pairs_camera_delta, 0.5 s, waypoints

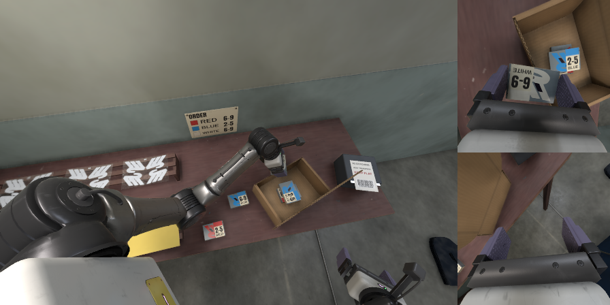R 353 302 499, 34 -15 93, 86 44 -25, 94. L 198 41 731, 51 43 74, -4 88 -48, 84. Base. Camera 778, 0 -48 -88

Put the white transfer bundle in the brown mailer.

R: position x=+0 y=+1 z=+0 | L: position x=+53 y=+78 z=-36 rotation rx=+0.0 ry=-8.6 rz=-15.8 grip=-8 | base forward=+0 left=+0 turn_left=+0.0
